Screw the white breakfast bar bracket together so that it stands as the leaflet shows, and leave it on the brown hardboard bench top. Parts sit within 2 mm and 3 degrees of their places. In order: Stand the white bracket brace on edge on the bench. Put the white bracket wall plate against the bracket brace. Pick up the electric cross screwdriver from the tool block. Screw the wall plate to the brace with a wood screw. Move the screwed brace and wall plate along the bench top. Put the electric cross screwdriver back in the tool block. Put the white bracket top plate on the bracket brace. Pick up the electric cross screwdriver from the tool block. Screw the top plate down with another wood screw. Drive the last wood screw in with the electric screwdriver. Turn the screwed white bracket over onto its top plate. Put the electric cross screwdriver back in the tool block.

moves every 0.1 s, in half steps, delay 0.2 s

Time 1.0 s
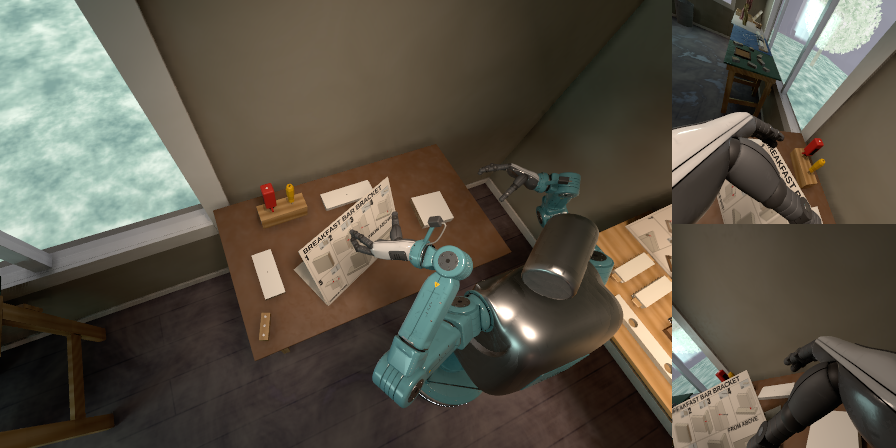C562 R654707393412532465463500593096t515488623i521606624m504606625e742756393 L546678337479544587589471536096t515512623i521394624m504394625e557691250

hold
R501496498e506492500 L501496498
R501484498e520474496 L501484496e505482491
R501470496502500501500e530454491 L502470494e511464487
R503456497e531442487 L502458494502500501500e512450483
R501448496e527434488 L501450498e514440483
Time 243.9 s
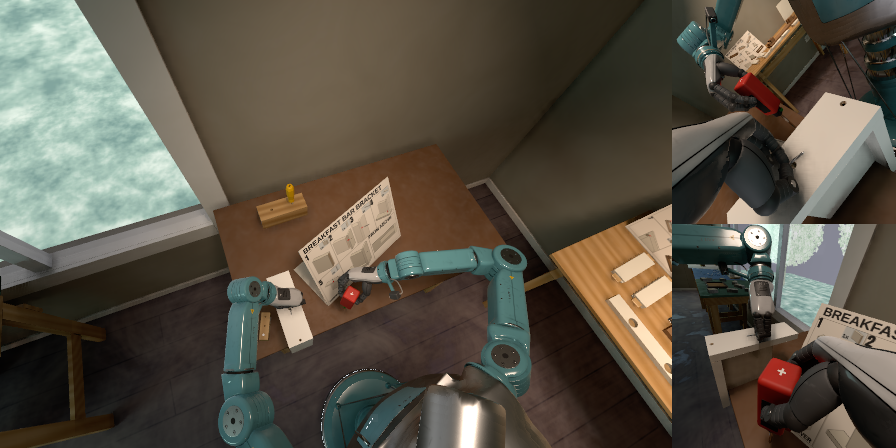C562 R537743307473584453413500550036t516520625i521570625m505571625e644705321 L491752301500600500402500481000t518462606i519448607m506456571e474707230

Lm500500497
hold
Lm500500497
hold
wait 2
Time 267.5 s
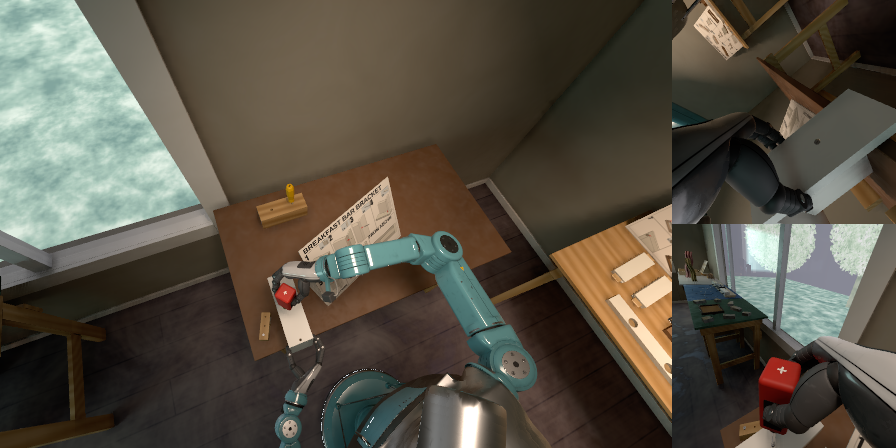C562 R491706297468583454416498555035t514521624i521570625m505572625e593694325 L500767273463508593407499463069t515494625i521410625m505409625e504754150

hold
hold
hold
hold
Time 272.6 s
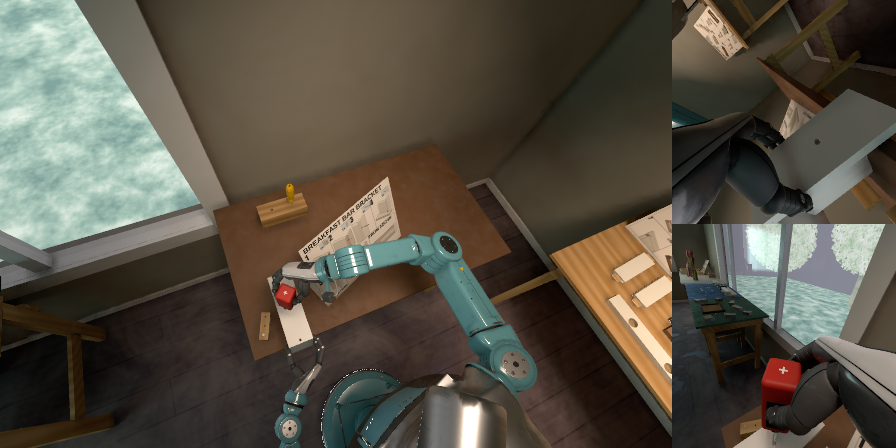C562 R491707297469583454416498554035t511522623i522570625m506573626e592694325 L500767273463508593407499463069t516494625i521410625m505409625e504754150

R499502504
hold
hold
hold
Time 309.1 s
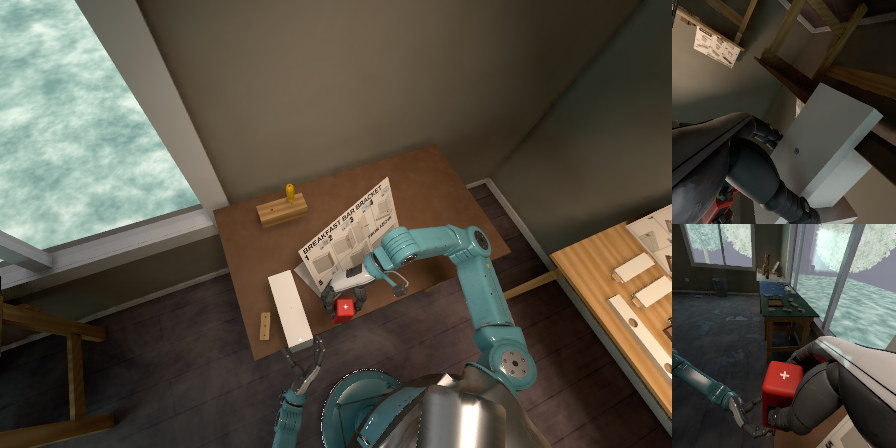C562 R526695286496583444401504513036t507521623i522569625m505573626e612692329 L500773274466472590406499465093t516507624i521399626m504399625e487749159

Lt499494500i500504500m500505500
Lt499493500i500505500m500505500
Lt500493500i500505500m500505500
Lt500494500i500504500m500505500
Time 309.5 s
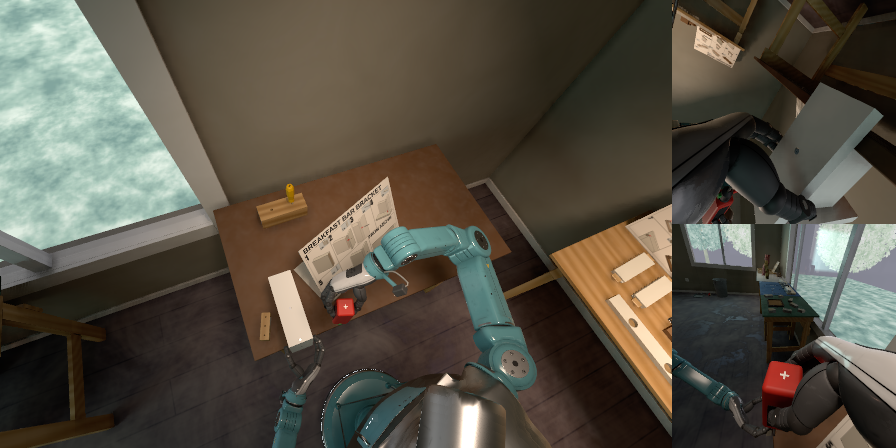C562 R526695286496583444401504513036t507521623i522569625m505573626e612692329 L500773274466472590406499465078t515498624i521406625m504406625e487749159

Lt500499500i499500500m500505500
Lt500487500i500507500m500504500
Lt502469497i500519500m500509500
Rt506533490i499481495 Lt503453490i500530497m500515498
Lt504452489i499531497m500516498
Lt504452488i499532496m500518497
hold
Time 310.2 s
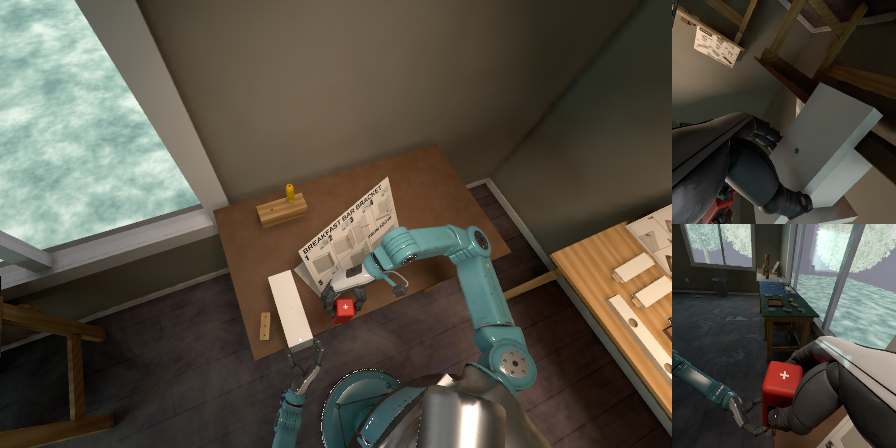C562 R526695286496583444401504513036t507521623i522570625m505574626e612692329 L500773274466472590406499465070t515494624i521409625m504409625e487749159

hold
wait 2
L498488506493500496500
L496474511483500493500
L491458520476500490500
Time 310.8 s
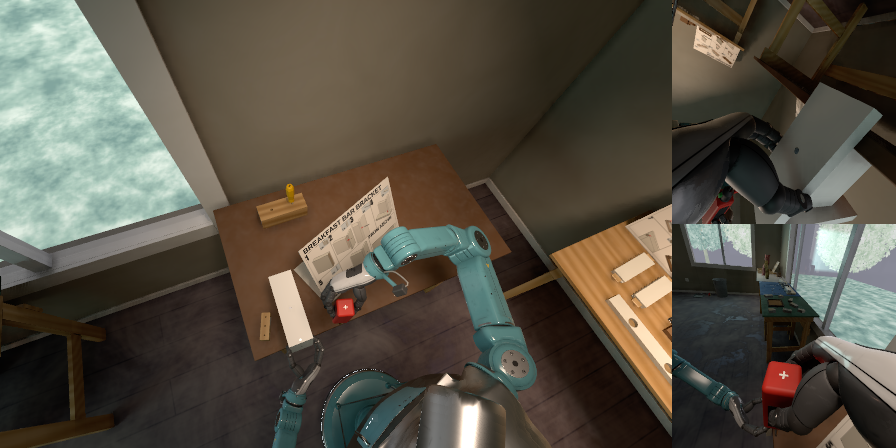C562 R526695286496583444401504513036t507521623i522569626m505574626e612692329 L500773274466473590407499465069t515493624i521409625m504409625e487749158

L490450526470500488500
Rt508533490i498481494m500487497 L488446532467500485500
L487448534465502485500
L486452538465502485500
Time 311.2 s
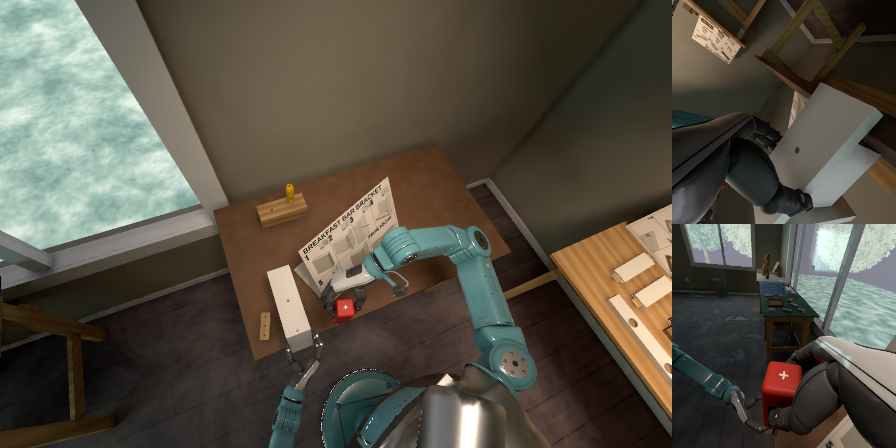C562 R526695286496583444401504513036t507521623i522569626m505574626e612692329 L498765279464494593407499464069t516493625i521409625m504409625e479744158

L485454539465500485500
L483458539465500485500
L484462537465502485500e443446562
L484464531464502487500e450444560
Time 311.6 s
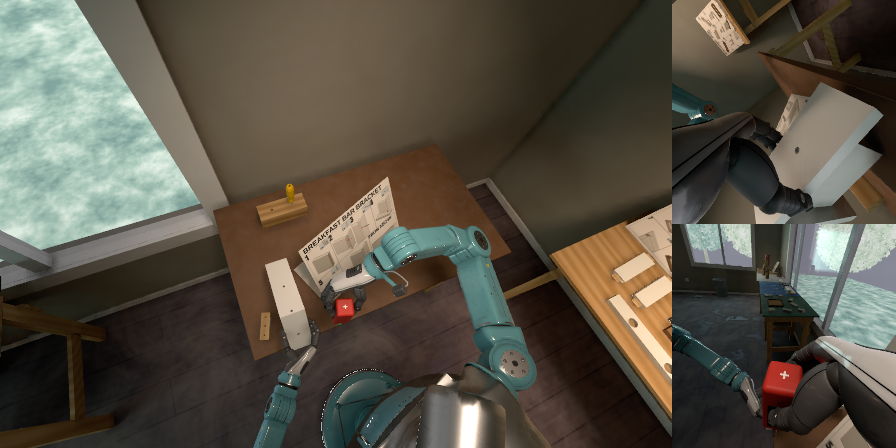C562 R526695286496583444401504513036t507521623i521570626m505574626e612692329 L495758286465518592407499464069t516493625i521409625m504409625e470738165

L486468525464500487500e457440558
L485472520465500485500t502452488
L484476516465500485500
L484478512464500487500
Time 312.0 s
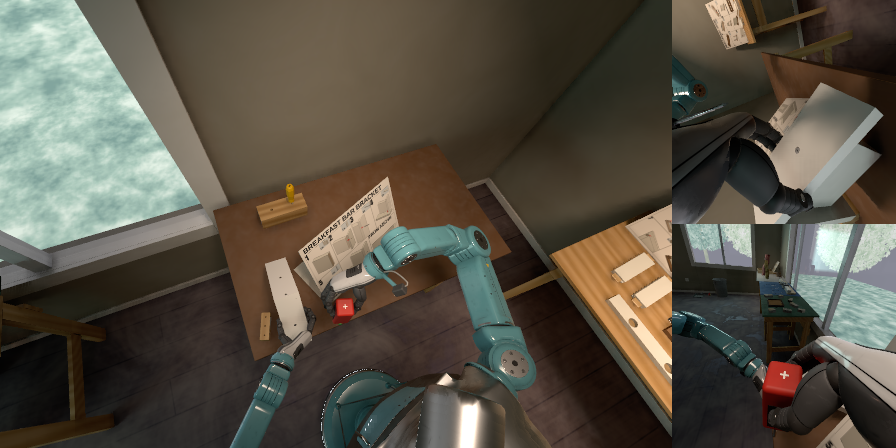C562 R526695286496583444401504513036t507521623i521570626m505574626e612692329 L492752292468545583406499465069t516493625i521409625m504409625e459726178

L482480509464500487500
L484474510465500485500
L484466510465498485500
L483454514466498487500
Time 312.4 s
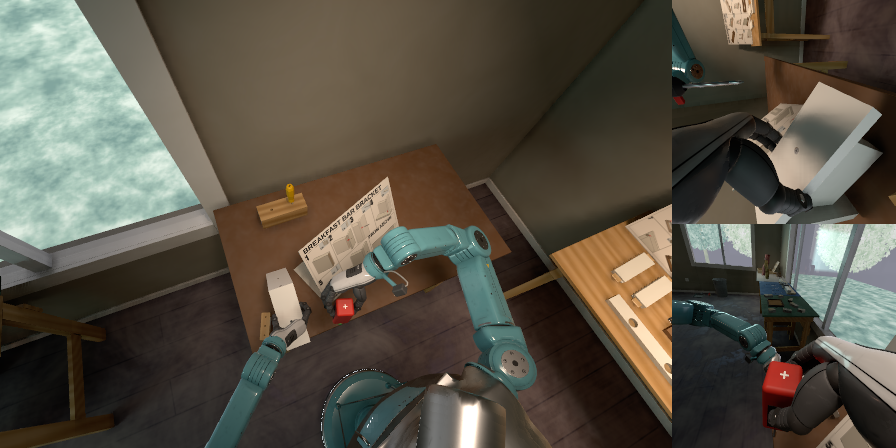C562 R526695286496583444401504513036t507521623i521570626m505574626e612692329 L489749295474568568406499465069t515493625i521409625m504409625e454715188

L483450515464500487500
L481450521465500485500
L478456529464498487500
L477462539464498487500
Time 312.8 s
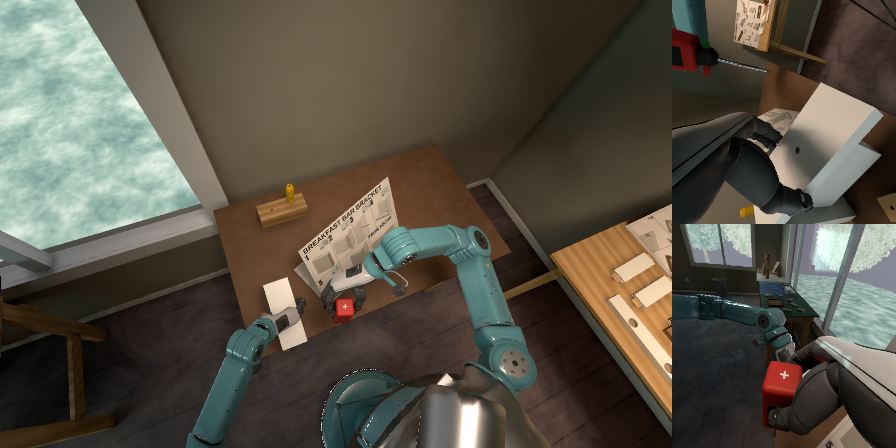C562 R526695286496583444401504513036t507521623i521570626m505574626e612692329 L486742297481586548406499465069t516493625i521409625m504409625e454706200

L477464545466498487500
L476466543472490489500
L476464536480480491500
L474470529487470494500
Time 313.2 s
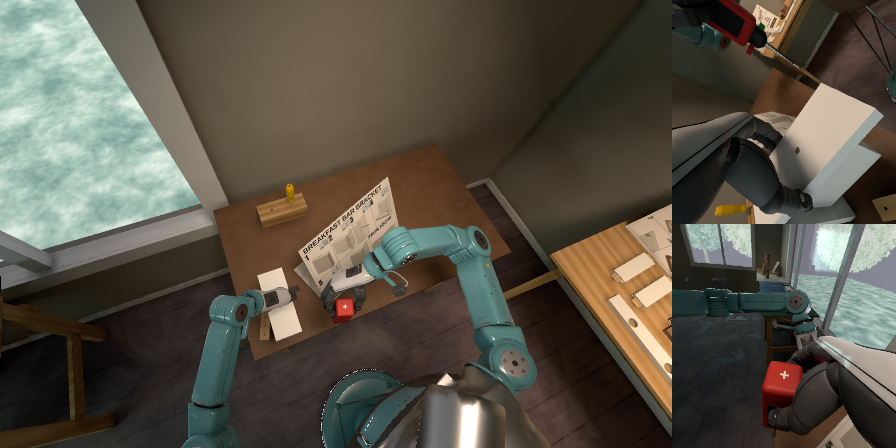C562 R526695286496583444401504513036t507521623i521570626m505574626e612691329 L481734305491597521406499465069t516493625i521409625m504409625e462696221

L474476523494464498500t501452487m501518498
L473482519498462499500
L474482517499460497500
L474486515499460497500
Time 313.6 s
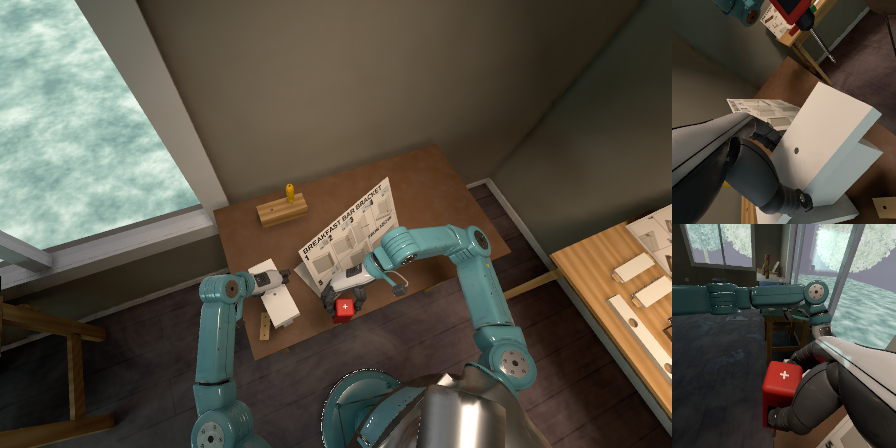C562 R526695286496583444401504513036t507521623i521570626m505574626e612691329 L476730310493599511415499448069t515493625i521409625m504409625e465692226

L476488516498462499500
L477488514498462499500
L479488514501462498500e494486494
L477490512501462498500t505453488e492486491
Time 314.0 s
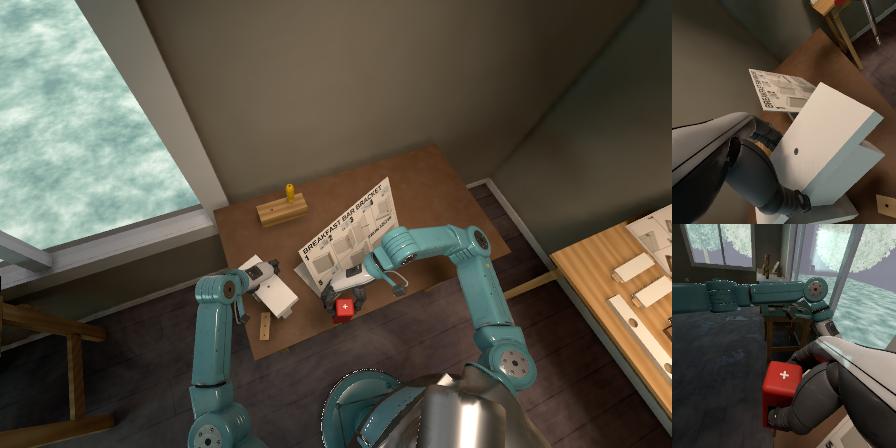C562 R526695286496583444401504513036t507521623i521570626m505574626e612692329 L470727314491599506435499424069t513493624i522409625m505408625e464690225

L475490511499462497500e497486497
L475490511499462497500
L477490512501462498500
L480490510501462498500
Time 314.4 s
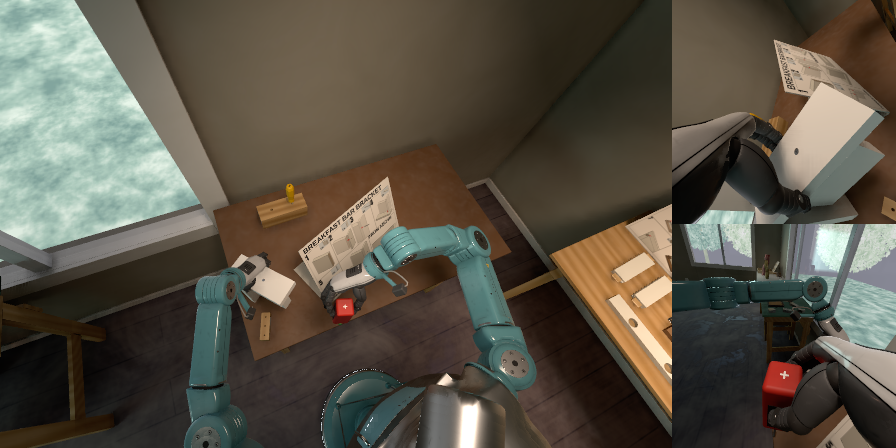C562 R526695286496583444401504513036t507521623i521570626m505574626e612692329 L465727316492600502459499409069t514493624i522409625m505409625e464688224

L481492508501462498500
L482492509501462498500
L483494507501462498500t506452487
L486494506501462498500
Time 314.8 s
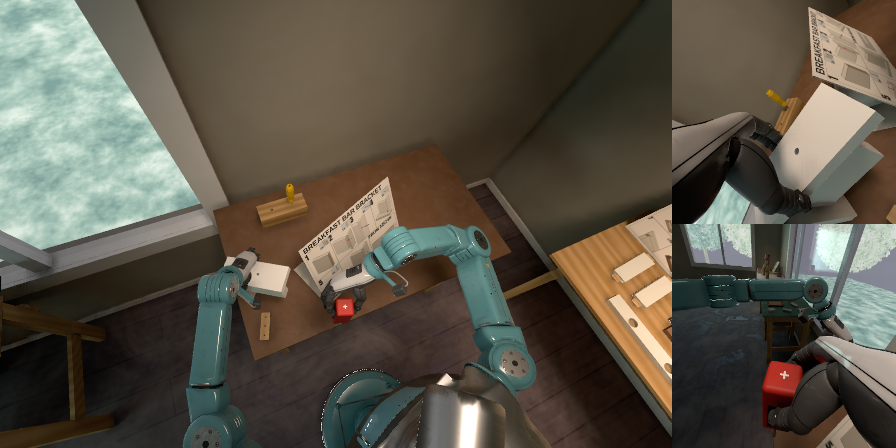C562 R526695286496583444401504513036t507521623i521570626m505574626e612692329 L461726318493600501483499402069t514493624i522409625m505409625e463687224

L486494506501462498500
L486494506501462496500
L486494504501462496500
L487496502501462498500e506486508
